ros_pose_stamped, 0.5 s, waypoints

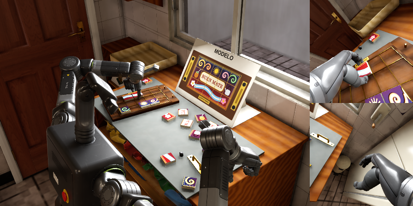R 412 -380 1035, 0 0 -100, 98 -20 0, 58, tips 15 10 125, 24 83 125, 7 83 126, -10 40 66, -22 39 60. L 499 415 927, 5 4 -100, -19 -98 -4, 43, tips 15 -19 124, 24 -77 125, 6 -77 125, -10 -43 56, -22 -42 51. Base. Camera -189 -882 1811, 44 72 -54, 83 -56 -7
right_pose: {position: {x: 0.4121, y: -0.3802, z: 1.0352}, orientation: {x: -0.775, y: -0.632, z: -0.001, w: 0.001}}
right_gripper: {position: 0.0580}
right_thumb: {thumb_x: 0.0146, thumb_y: 0.0101, thumb_z: 0.1246}
right_index: {index_x: 0.0236, index_y: 0.0830, index_z: 0.1255}
right_middle: {middle_x: 0.0068, middle_y: 0.0832, middle_z: 0.1256}
right_ring: {ring_x: -0.0099, ring_y: 0.0402, ring_z: 0.0659}
right_little: {little_x: -0.0216, little_y: 0.0386, little_z: 0.0598}
left_pose: {position: {x: 0.4988, y: 0.4145, z: 0.9266}, orientation: {x: -0.995, y: 0.096, z: -0.024, w: 0.020}}
left_gripper: {position: 0.0433}
left_thumb: {thumb_x: 0.0154, thumb_y: -0.0185, thumb_z: 0.1238}
left_index: {index_x: 0.0237, index_y: -0.0766, index_z: 0.1253}
left_middle: {middle_x: 0.0064, middle_y: -0.0771, middle_z: 0.1254}
left_ring: {ring_x: -0.0100, ring_y: -0.0431, ring_z: 0.0559}
left_little: {little_x: -0.0221, little_y: -0.0422, little_z: 0.0507}
base: {forward: 0.0000, left: 0.0000, turn_left: 0.000}

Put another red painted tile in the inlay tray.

right_pose: {position: {x: 0.4122, y: -0.3803, z: 1.0351}, orientation: {x: -0.775, y: -0.632, z: -0.001, w: 0.001}}
right_gripper: {position: 0.0582}
right_thumb: {thumb_x: 0.0146, thumb_y: 0.0102, thumb_z: 0.1246}
right_index: {index_x: 0.0236, index_y: 0.0832, index_z: 0.1255}
right_middle: {middle_x: 0.0068, middle_y: 0.0838, middle_z: 0.1256}
right_ring: {ring_x: -0.0099, ring_y: 0.0402, ring_z: 0.0658}
right_little: {little_x: -0.0214, little_y: 0.0386, little_z: 0.0598}
left_pose: {position: {x: 0.4985, y: 0.4149, z: 0.9254}, orientation: {x: -0.995, y: 0.095, z: -0.024, w: 0.020}}
left_gripper: {position: 0.0491}
left_thumb: {thumb_x: 0.0153, thumb_y: -0.0147, thumb_z: 0.1239}
left_index: {index_x: 0.0240, index_y: -0.0790, index_z: 0.1251}
left_middle: {middle_x: 0.0065, middle_y: -0.0794, middle_z: 0.1253}
left_ring: {ring_x: -0.0103, ring_y: -0.0425, ring_z: 0.0557}
left_little: {little_x: -0.0215, little_y: -0.0418, little_z: 0.0510}
base: {forward: 0.0000, left: 0.0001, turn_left: 0.000}
